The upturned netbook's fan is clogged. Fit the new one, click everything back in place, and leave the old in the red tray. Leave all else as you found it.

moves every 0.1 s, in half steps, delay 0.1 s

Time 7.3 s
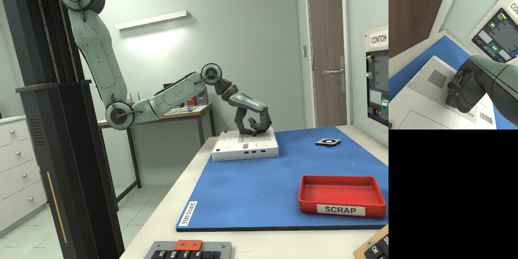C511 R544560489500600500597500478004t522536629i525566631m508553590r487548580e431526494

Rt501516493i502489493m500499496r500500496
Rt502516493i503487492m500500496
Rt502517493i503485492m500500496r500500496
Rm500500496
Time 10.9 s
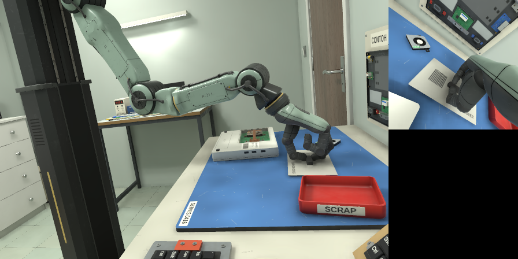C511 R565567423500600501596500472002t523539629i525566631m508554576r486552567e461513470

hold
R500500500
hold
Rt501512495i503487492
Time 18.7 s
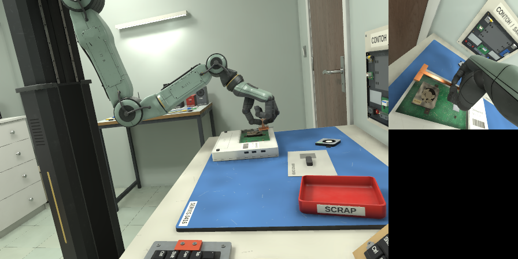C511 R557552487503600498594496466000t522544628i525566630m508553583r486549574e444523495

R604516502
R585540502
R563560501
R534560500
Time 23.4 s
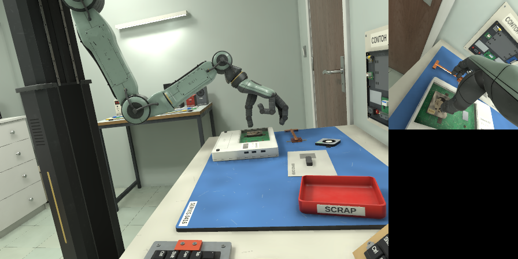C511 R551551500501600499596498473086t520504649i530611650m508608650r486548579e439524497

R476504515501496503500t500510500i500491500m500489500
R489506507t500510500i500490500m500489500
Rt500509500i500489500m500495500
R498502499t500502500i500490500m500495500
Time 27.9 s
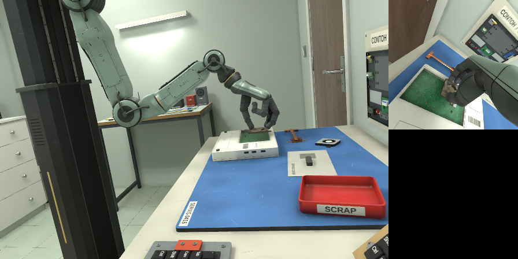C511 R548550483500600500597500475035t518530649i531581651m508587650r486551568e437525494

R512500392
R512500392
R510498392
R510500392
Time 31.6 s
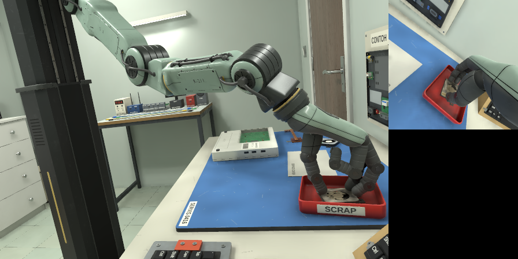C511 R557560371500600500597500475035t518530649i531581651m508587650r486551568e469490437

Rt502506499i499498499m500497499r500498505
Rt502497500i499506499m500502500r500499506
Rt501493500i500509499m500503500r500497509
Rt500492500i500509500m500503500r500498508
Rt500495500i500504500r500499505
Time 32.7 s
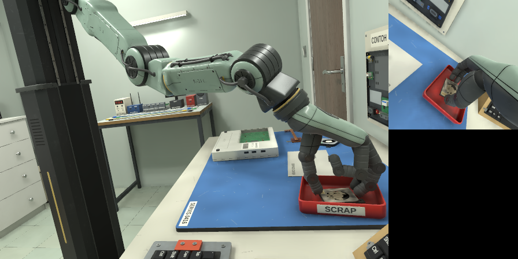C511 R557559371500600500597500475048t519522649i531590650m508590650r487548580e469491437

R508440521500496500500
R517448545500490500500
R528468570500482500500
R537490588502478501500
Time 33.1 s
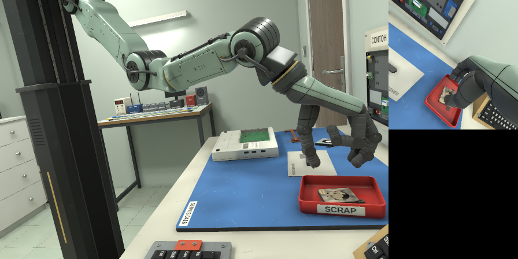C511 R561547380501600499598499483050t519522649i531590650m508591650r487548580e469495442

R538502596501474503500
R538502596500472500500
R536500596500470500500
R536500596502470501500
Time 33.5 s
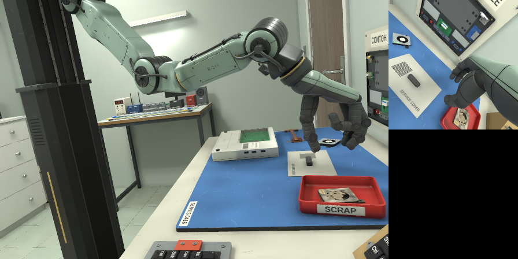C511 R569547401500600499600500504050t519522649i531590650m508591650r486548580e472498450

R538500596502468501500
R539500595502468501500
R539498595502468501500
R537500594503468499500
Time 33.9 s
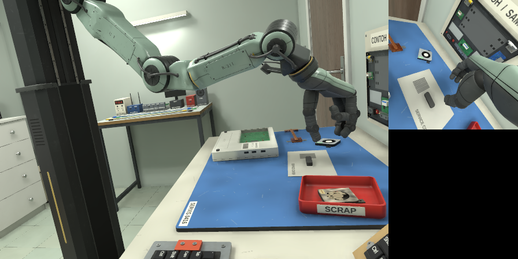C511 R578547423499600499596501528050t519522649i531590650m508591650r487548580e478496456

R536500596503468499500
R536500596500470500500
R539502595500472500500
R535510593502472501500
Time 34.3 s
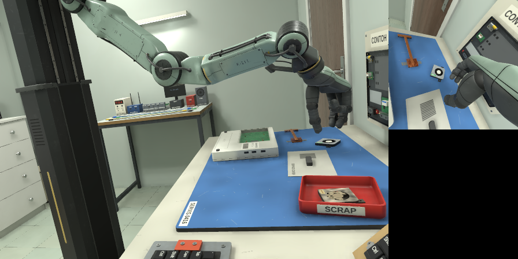C511 R586547444500600499587501550050t519522649i531590650m508591650r487548580e485493462

R534522584501476498500
R528534570501482498500
R516534543502488501500
R506528519502492501500
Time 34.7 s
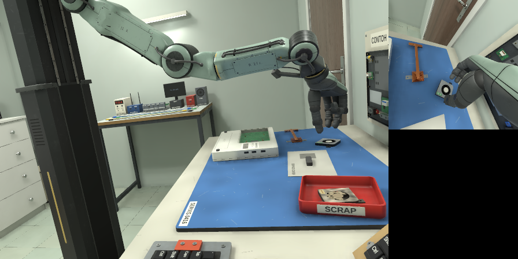C511 R592553459500600500579501561050t519522649i531590650m508591650r486548580e490490466

R503518503
R500510500
hold
hold
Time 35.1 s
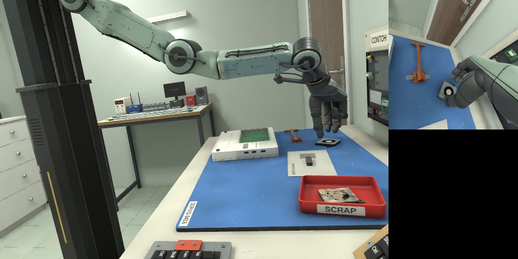C511 R592556460499600500577500563050t519522649i531590650m508591650r486548580e493487467

hold
R499510497
R496520499
R496522499
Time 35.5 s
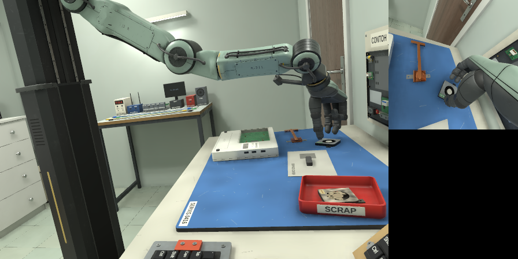C511 R592558460499600500577500563050t519522649i531590650m508591650r486548580e493487466

R500516500
R500510500
R500506500499498497500
hold
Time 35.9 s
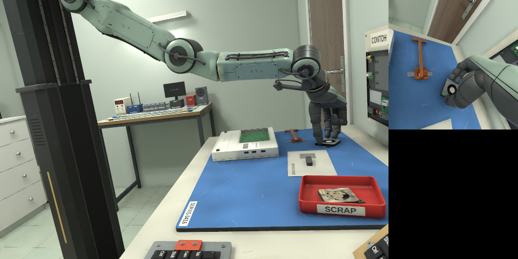C511 R592561460500600500577500564050t519522649i531590650m508591650r486548580e493487466

R500500500500500500500
hold
hold
Rt500504500i500497500m500497500
Rt500505500i500496500m500495500
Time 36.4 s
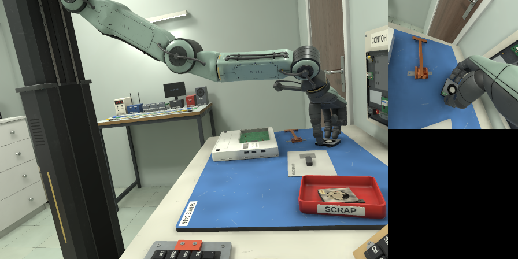C511 R592561460500600500577500564048t519522649i531590650m508590650r487548580e493486466

Rt500505500i500496500m500495500
Rt500499500i500496500m500501500
Ri500496500m500502500
Ri500496500
Ri500496500
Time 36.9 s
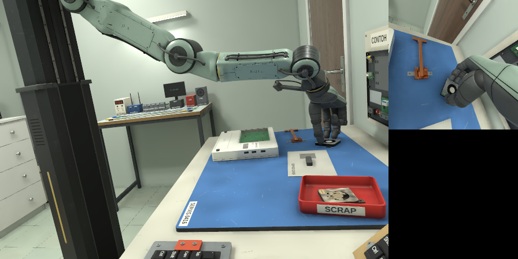C511 R592561460500600500577500564043t519524649i531585650m509589650r486548580e493486466

Ri500496500
Ri500495500
Ri500495500
Rt500504500i500499500m500498500
Rt501511499i499496499m499495499r500501497
Rt501517497i499493498m499492498r500500496
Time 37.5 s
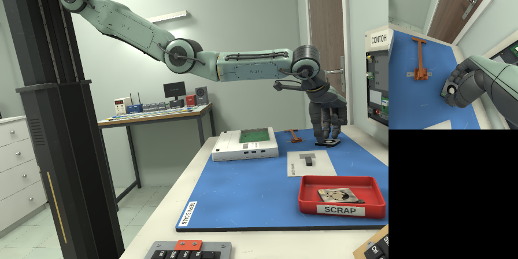C511 R592561460500600500577500564037t520528648i531581650m508587650r486549579e493486466

Rt501515497m500493498
Rr500500497
Ri499492498r500500497
Rr500500497
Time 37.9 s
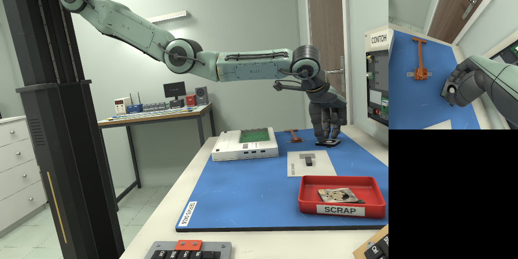C511 R592561460500600500577500564035t519528648i531581650m508586649r486549575e493486466

Rr500501497
Rr500501497
R497492501500502500500
R494474506500506500500r500501497
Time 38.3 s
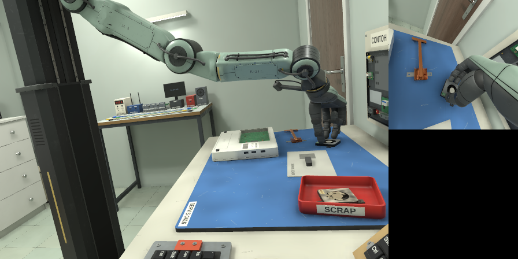C511 R592561460500600500577500563035t519528648i531580650m508586649r486550571e493486466

R490460511500510500500
R479464519500514500500
R470474528500518500500r500501499
R466482533499520502500
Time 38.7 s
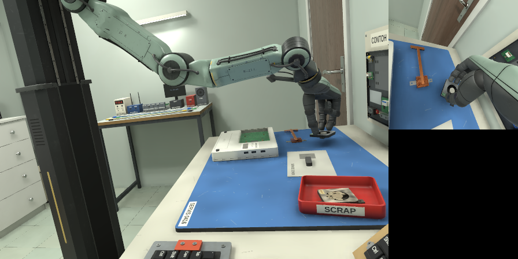C511 R588554463501600500583499556035t518528648i531580650m509586649r486550568e486495470

R466484535499520502500
R460490538500522500500
R450496545500528500500
R444498549500534500500
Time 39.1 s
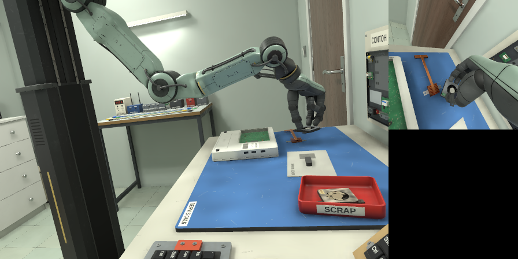C511 R580551471501600500591500541035t518528648i531580650m509586649r486551568e475507477

R439498558500538500500
R430500566501544503500
R424502572501548503500
R422502573500548500500
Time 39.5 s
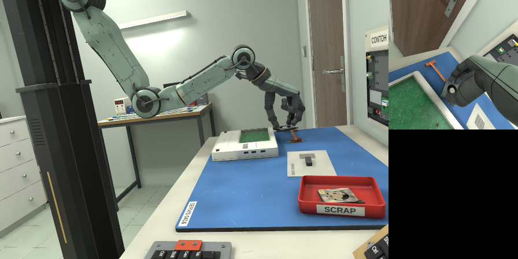C511 R563550487501600500600499505035t518528648i531580650m509586649r486551568e452520490

R422500571500544500500
R428500567499536502500
R445504552499524502500
R467510531501514503500
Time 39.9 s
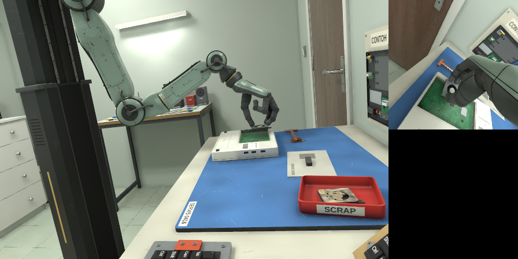C511 R549550500501600500598499479035t518528648i531580650m509586649r486551568e439524496

R487512515501506503500
R496512505
R500508500
hold
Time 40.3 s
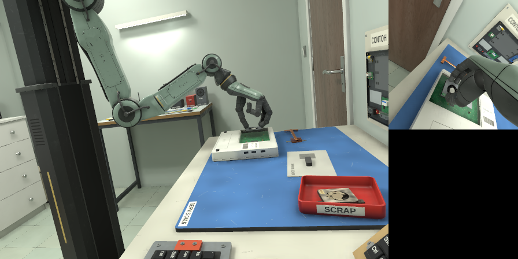C511 R546552502500600500597500475035t518528648i531580650m509586649r486551568e435525497

hold
hold
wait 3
R501506503501504498500
R501512503501506498500
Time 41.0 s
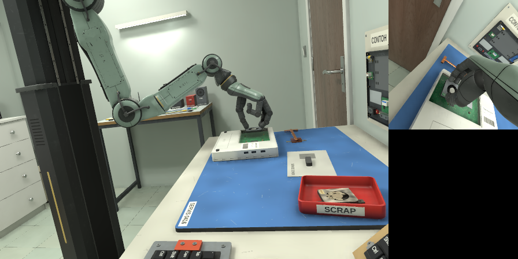C511 R546553502501600500597499475035t518528648i531580650m509586649r486551568e435525497

R501512503501504498500
R500510500
R500510500
R500510500
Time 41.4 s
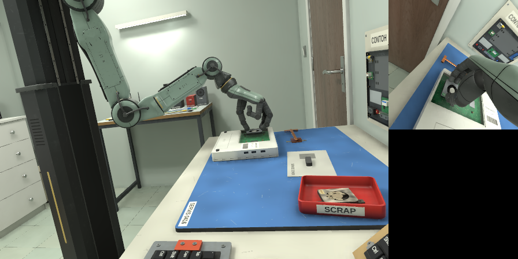C511 R546555503502600500596499472035t518528648i531580650m509586649r486551568e434525497

R500508500
R500506500
R500504500
hold
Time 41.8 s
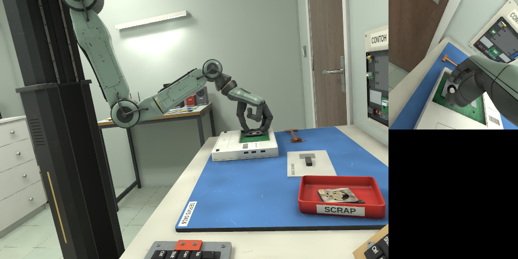C511 R546557503502600500596498472035t518528648i531580650m509586649r486551568e434525497

hold
Rt502512497i499494498m499495498r500500501
Rt502505499i500501499m499499499r500498505
Rt502497500i500508500m500503500r500500508
Rt501494500i500510500m500504500r500498510
Rt501492501m500504501r500499506
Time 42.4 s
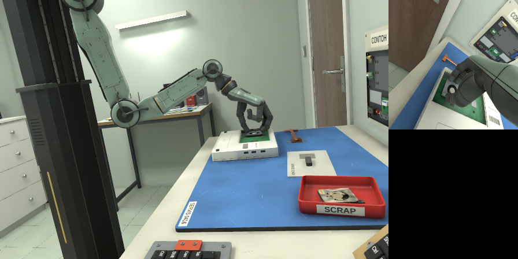C511 R546557503501600500596499472037t519528648i531583649m508586649r486550573e434525497

Rt501493501r500498504
Rt501494500
Rt500495500r500500501
R500496500t500497500
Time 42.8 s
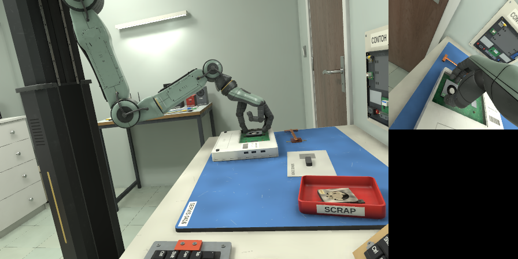C511 R546557503502600500596499472051t520520649i531591650m508590650r487548580e433525497

R500488500t500500501
R500478500t500502500
R500468500t500503500
R500472500
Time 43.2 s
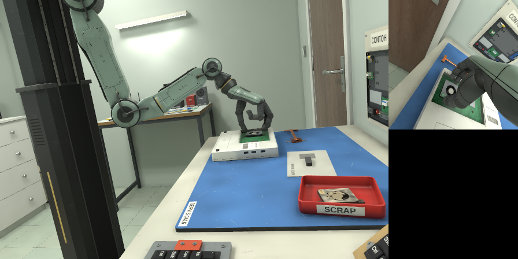C511 R546555503502600500596498472052t520520649i531591650m508590650r487548580e434525497

R500486500
hold
hold
hold
Rt499497501i499505502m500495498
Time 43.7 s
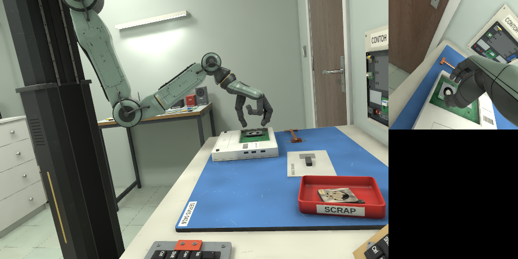C511 R546551503502600500596498472050t520521649i531591650m508590650r487548580e435525497

Rt499486502i496516503m499479485
Rt500475500i494526500m499465462
Rt500472498i493526497m500472452
Rt501480497i493517496m501487460
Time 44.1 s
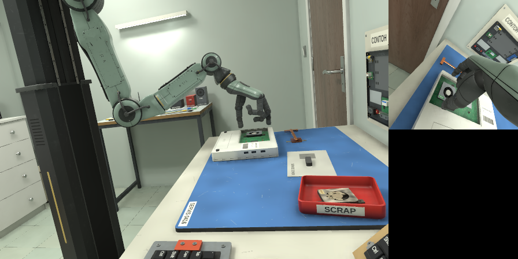C511 R546551503502600500596498472070t519497650i524618651m507555611r487548580e435525497

Rm501497484
Rm500499493
Rt500499500m500500496
R505500497t500501500i500498500
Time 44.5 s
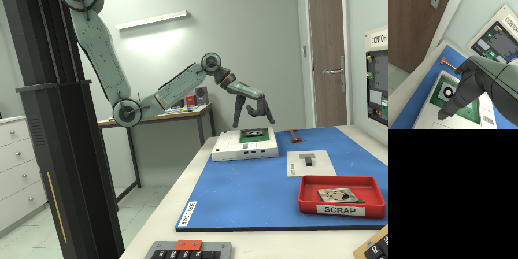C511 R546551503502600500596498472081t520487648i520622649m508552592r487548580e435525497

R525500487500502500500t500505501i500494500
R550500474t500508501i500493500
R575500463499504497500t500511501i500492499
R592500456499506497500t500510501i500491500
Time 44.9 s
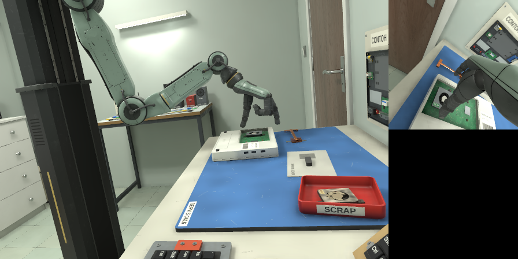C511 R554551499502600500596498471071t520493649i520613650m508553590r487548580e441524497

R595500453499506497500t500507499i500490500
R590498456499506497500t499505499i499490496
R565504467497504497500t500507499i500490489
R540510479t500508499i501491485
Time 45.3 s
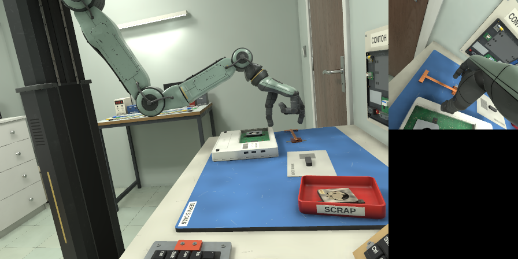C511 R574551489502600499594498467053t520504649i520599647m508553590r487548580e458518495

R518510491t500509494i502491485
R505506497t501511486i502491491
R500504500t502511482i502491497
Rt501509486i501490499
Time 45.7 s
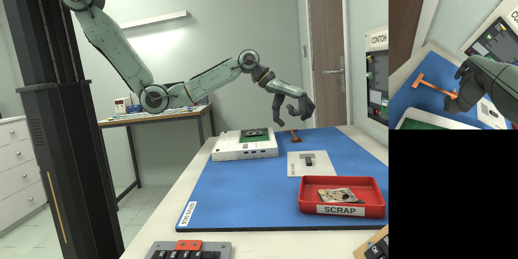C511 R578553487503600498594497467032t521518639i522586630m508553590r487549580e462516494

Rt501509493i501490500
Rt500509498i500495500
R500500500t500508500i500495500
R500510500t500506500i500497500
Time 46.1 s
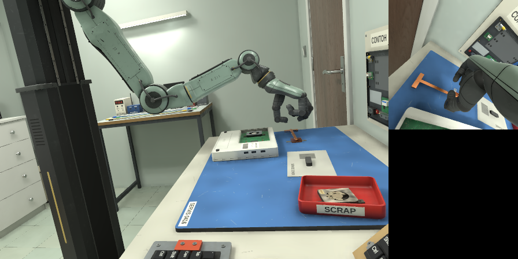C511 R578553487503600498594496467016t522530629i523577631m508553590r487548580e462516495

R499524497t500507500
R497532497501502498500t500499499i500498499
R497534497t500498500i500499500
R499540497t500501500
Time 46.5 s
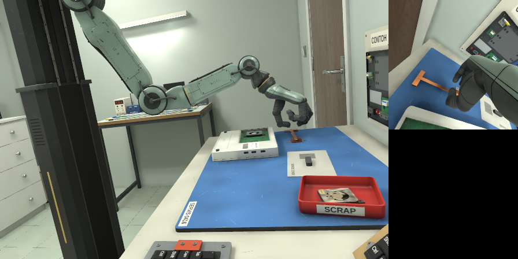C511 R577559487504600499594496466010t522534628i524574630m508553590r487549580e460517494

R501546498500500500500t500504500
R500536500t500505500
R500516500t501502499i501497499m500500499r500500499
R500504500t500499500i500501500m501500500r500500499
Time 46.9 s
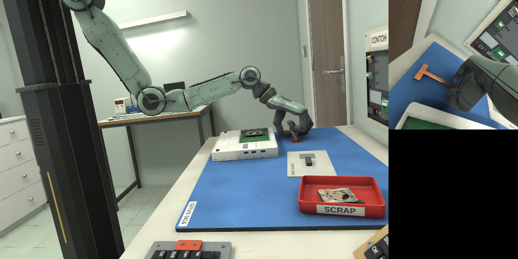C511 R577567486504600499594496466006t522538629i524574631m508553589r486549580e459518494

Rt500500501m500500501r500499500
Rt500501500i500501500m500500501r500500501
hold
Rt500501500i500499500
Rt500504500i500496500
Rt500505500i500495500
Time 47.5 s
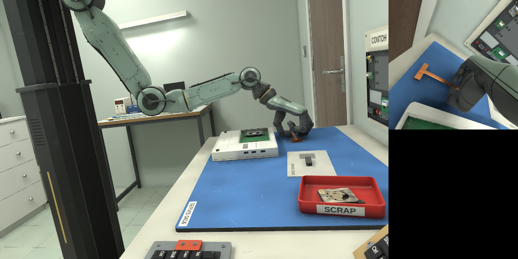C511 R577567486504600499594496466005t522539629i524573631m508552590r486548580e459518494

Ri500495500
Rt500498500i501495500
Ri501495500
Rt500500499i500499500
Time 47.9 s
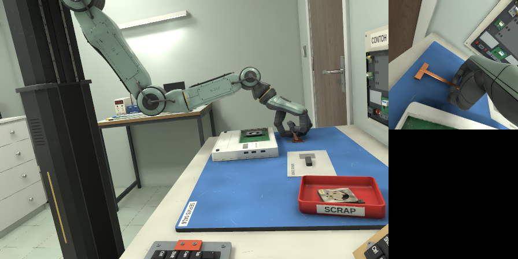C511 R577567486504600499594496466000t522542629i524568631m508552590r486548580e459518494

Rt500505498i500498498m500500498r500500498
Rt501508497i501495496m500499496r500500496
Rt501508497i501494496
Rt501506498i501495498m500500496r500500496
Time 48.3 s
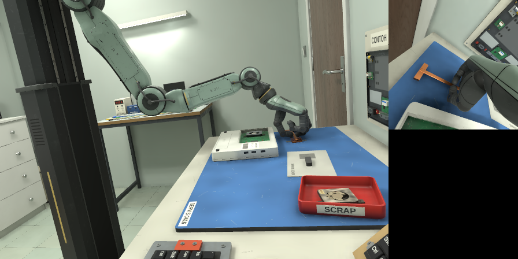C511 R577567486504600499594496466000t522543628i525566630m508552588r486549578e459518494

Rt500503500i500498500m500500496r500500497
Rt500502500m500500496r500500497
Rm500501498r500501498
hold
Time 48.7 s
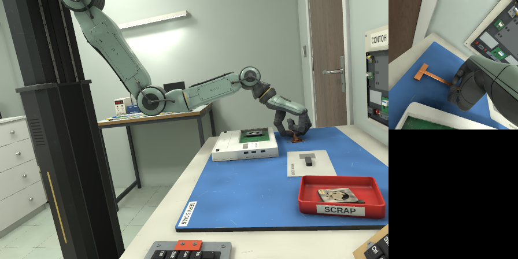C511 R577567486504600499594496466000t522544628i525565630m508552582r487549573e459518494

hold
R498484499
R494456500t501503499i501497499m500500501r500500501
R471438499
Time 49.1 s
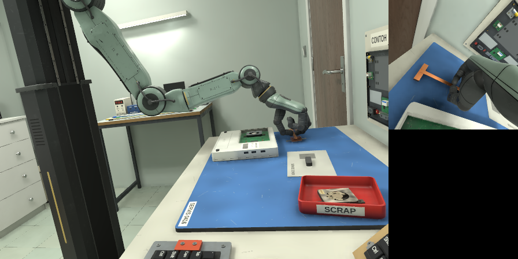C511 R577564486504600499594496466000t522544628i525565630m508553582r486549573e459518494

R439436499t501503499
R414452499
R401472501499500502500t500504499
R397494500
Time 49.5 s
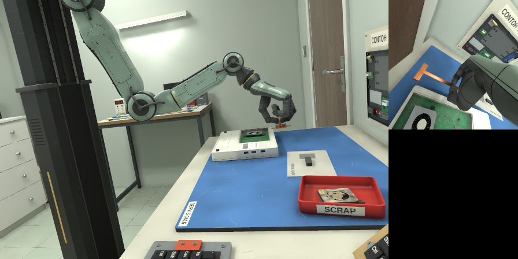C511 R563552486505600498594495466000t522544628i525565630m508553583r486549573e450521494

R399508501499500502500
R424520501
R458526501
R484524499499500502500
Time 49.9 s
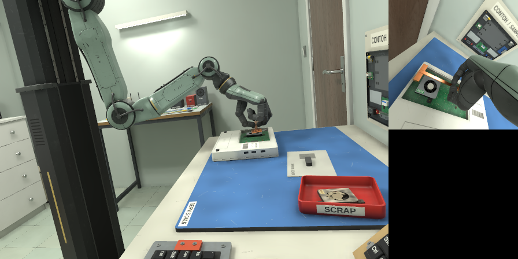C511 R543555487505600498594495466000t522544629i525565631m508553583r486549573e429526495

R494516500
R498508499
R500502500
hold
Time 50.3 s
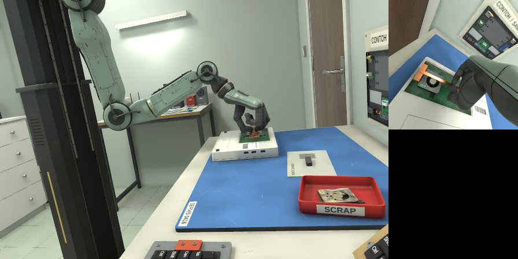C511 R543557486504600498594495466000t522544629i525565631m508553583r486549573e428526495

hold
hold
hold
hold
R501500498505502512500
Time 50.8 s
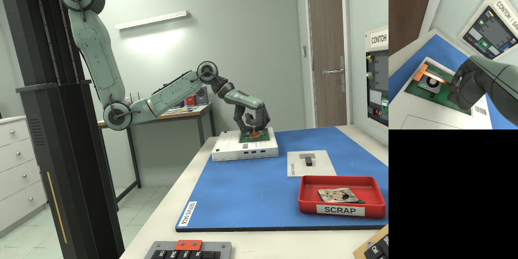C511 R543557486504600498594496466000t522544629i525565631m508553583r486549573e428526495

R501500496507502523500
R503502499505502518500
R500506500
R497508501
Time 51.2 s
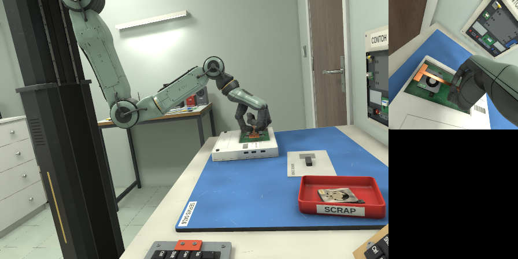C511 R543558486492600501593508464000t522544629i525565631m508553583r486549573e435525494

R498510499
R500512500
R502512501
R500512500t501504498i500496499
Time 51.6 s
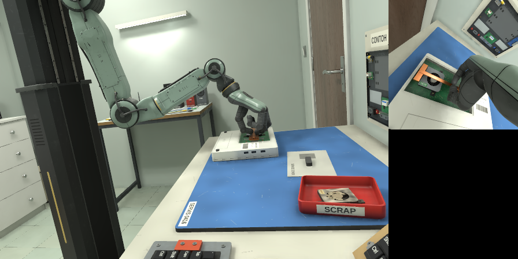C511 R542560486492600501593508464000t522544629i525565631m508553583r486549573e435525495

R500508500
R500504500
hold
hold
